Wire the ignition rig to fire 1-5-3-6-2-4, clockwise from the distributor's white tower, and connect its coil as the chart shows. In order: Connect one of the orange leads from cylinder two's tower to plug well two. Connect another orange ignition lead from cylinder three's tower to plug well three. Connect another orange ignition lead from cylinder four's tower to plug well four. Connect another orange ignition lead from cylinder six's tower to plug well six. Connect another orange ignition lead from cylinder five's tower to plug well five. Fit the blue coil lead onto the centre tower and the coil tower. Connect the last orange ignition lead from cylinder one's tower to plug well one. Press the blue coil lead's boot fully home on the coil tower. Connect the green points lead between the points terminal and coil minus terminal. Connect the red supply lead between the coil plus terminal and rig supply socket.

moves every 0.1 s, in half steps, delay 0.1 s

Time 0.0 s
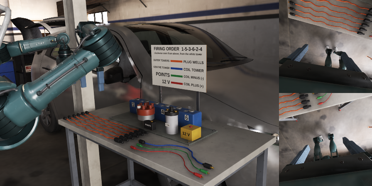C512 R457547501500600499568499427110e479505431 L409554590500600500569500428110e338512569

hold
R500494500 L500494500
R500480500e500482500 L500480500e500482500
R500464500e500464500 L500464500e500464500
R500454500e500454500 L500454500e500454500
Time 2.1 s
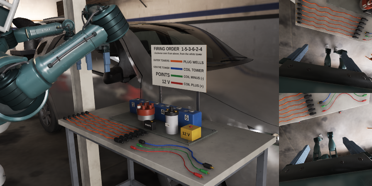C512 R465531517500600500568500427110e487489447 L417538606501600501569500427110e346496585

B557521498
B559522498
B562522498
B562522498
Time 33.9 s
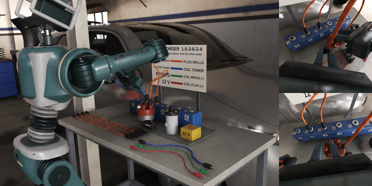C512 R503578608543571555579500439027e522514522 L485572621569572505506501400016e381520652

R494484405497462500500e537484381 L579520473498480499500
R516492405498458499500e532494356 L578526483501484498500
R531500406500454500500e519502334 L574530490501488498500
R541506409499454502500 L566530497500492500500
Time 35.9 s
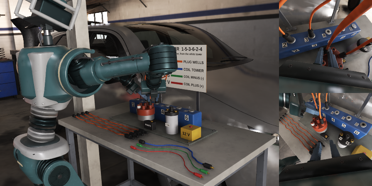C512 R516577566497572569600500504027e522518456 L510587617569571515521500402016e409530645

hold
hold
hold
hold
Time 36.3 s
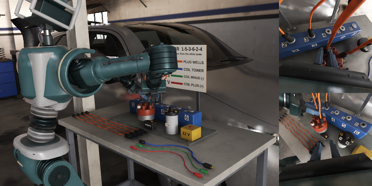C512 R516577566497572569600500504027e522518456 L510587617568571514521499402016e409530645

hold
L500512500
L499520502e500506500
L499526502e500506500
L499532502
hold
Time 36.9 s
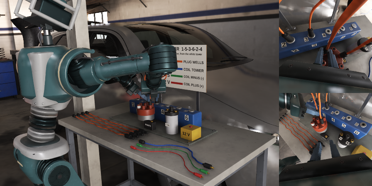C512 R515577566497572569600500504027e522517456 L510588617570570515521500402016e409531645

L499520502
R502502501 L499510502
L499498502
L499496502
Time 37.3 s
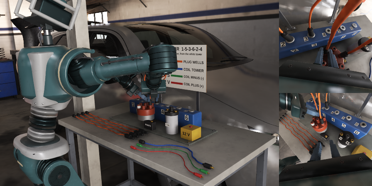C512 R516577566497572569600500504027e522518456 L510589617569571514521499402016e409531645

hold
hold
hold
L499496502500500500510
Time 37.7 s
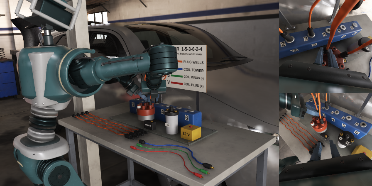C512 R516577566497572569600500504027e522518456 L510589617568572514521499402016e409531645

L499496502500500500508
hold
hold
R500502500 L498498499
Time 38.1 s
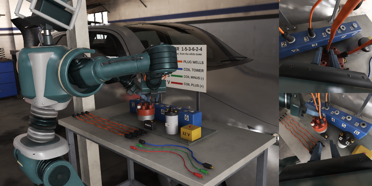C512 R516577566497572569600500504027e522518456 L510588617568572514521499402024e409530645

R494506500494498498500 L485486495
R487510500488494495500 L468472494
R482516500481492491500e512494529 L443460490
R477520499474490488500e516494543 L423458489500502503500e443464520
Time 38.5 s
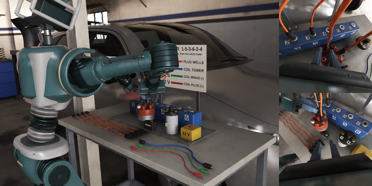C512 R513579566497578563600497508027e523516460 L503582616568572514521499402024e404527648

R470526498468488485500 L401476504504508517500
R467530498463486484500 L387498524509516532500
R464532498461486484500 L381520540513522540500
R466530497459486483500 L383532550515524547500
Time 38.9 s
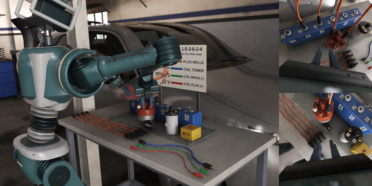C512 R506586566502592540597489520027e527511476 L480581620555583513510509401024e387519651

R466528497460486482500 L385534554515526550500e439476503
R466528497462486483500 L386532555515526550500e448478500
R466528497461484484500 L384532558515526550500
R466528497461484484500 L382532557515526550500
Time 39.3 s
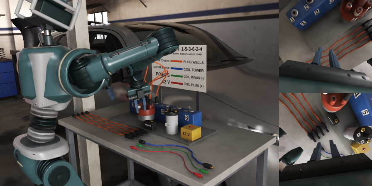C512 R499592565511599512592485535027e526504500 L455588632525596516486520403024e374516651

R467526495461486484500 L385530557515524550500
R467524495462486483500 L385530557515524550500e471498496
R467524498462484483500 L384530561517526551500e467506498
R467524498461484484500 L384528561517526551500e463526500
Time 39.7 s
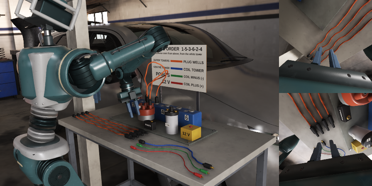C512 R492597564524596485586486550027e518504524 L430595645493596526460521411024e366517651

R469522497461486484500 L385526560515526550500e459538499
R469524497462486483500 L387524561516526548500
R471528496463486484500 L388524559516526548500
R476534498465486486500 L392526558516524548500e466528494
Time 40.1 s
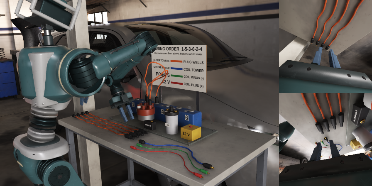C512 R486603564538584461578493562027e506511543 L406600657467585540438512423024e357523650

R486544498469488487500 L410540549515522544500e479540497
R493550499475490489500e469570539 L433552538511518536500e497542500
R498542499482494493500e485566521 L463550521507512522500
R501530498490496497500 L488540508505506512500
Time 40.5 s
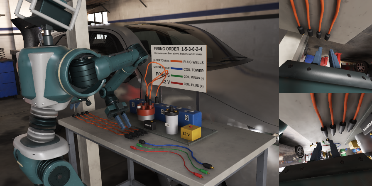C512 R483612563548571449573500568027e499524553 L391610666452571552427501432024e355531650

R501516498 L497522503e513514503
R500504500498498499500 L497508500e498512499
Le498504499
hold
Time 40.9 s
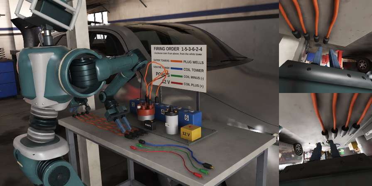C512 R483614563550569448572501569027e498526554 L390613666451569553426500433024e356533650

hold
R502516501501502498500e508522497 L506516502500502500500
R505532504e511542494 L507534504500504500500e512504505
R504536501 L506538502e509522502
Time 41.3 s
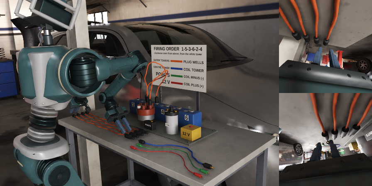C512 R484617563549569448573500569027e499531553 L391616666452569554425500434024e359534651

R500532500 L503532500e506528500
R499524502 L500524500e503518500
R502516501 L500516500e500508500
L500510500e500504500
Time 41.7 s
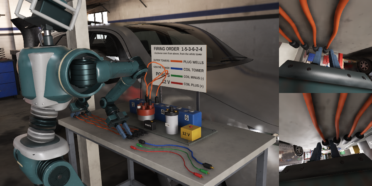C512 R484622564550569448573500569027e498535553 L391622666452569554425500434024e360538651

hold
L500504500498502499500
R498506499502500501473 L500504500498502499477
hold
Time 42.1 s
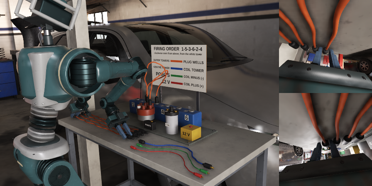C512 R484622564550569448573500569025e498535553 L391622666453569555425501434023e360538651

hold
hold
hold
hold
R504484501504500501500 L501484496496498499500
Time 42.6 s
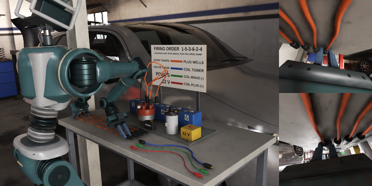C512 R484622563549569448573500569019e498535553 L392622667453569555424501435017e360538651

R509462502509502505500 L509460489492496493500
R520442501521506513500 L536444470487494481500
R533432499533508520500 L560440449479492469500
R543432500542508528500 L583442431471488460500
